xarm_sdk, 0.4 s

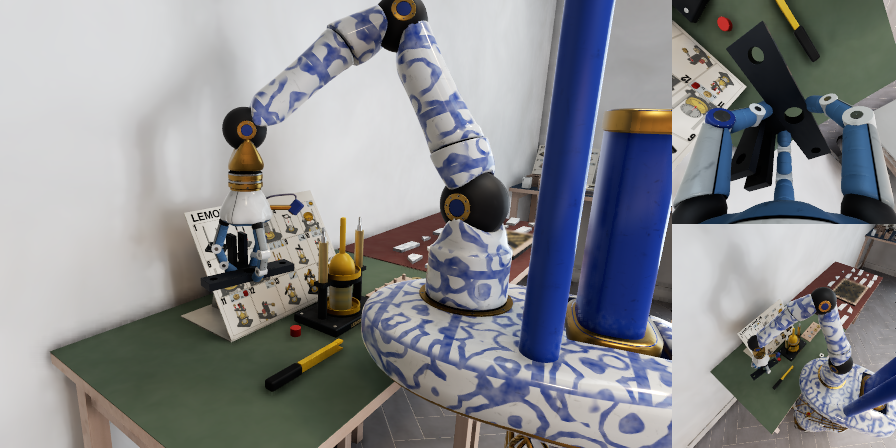R 437 122 208, 1 0 -100, -6 100 0, 38, tips 0 -22 146, 30 18 146, -21 12 146. Base. Camera -20 778 493, 38 -89 -24, -92 -40 2
arm.set_servo_cartesian([436.6, 121.8, 208.0, -179.8, 0.7, -176.4])
arm.set_gripper_position(226)
arm.move_thumb(0.0, -21.9, 146.0)
arm.move_index(29.9, 17.8, 145.8)
arm.move_middle(-20.6, 12.4, 145.8)
base.move(0.0, 0.0, 0.0)

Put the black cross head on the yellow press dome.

arm.set_servo_cartesian([420.3, 31.9, 260.8, -180.2, 0.4, -172.2])
arm.set_gripper_position(137)
arm.move_thumb(1.0, 2.1, 132.9)
arm.move_index(-3.1, -2.2, 127.8)
arm.move_middle(11.0, -2.9, 125.9)
base.move(0.1, 0.1, 0.0)
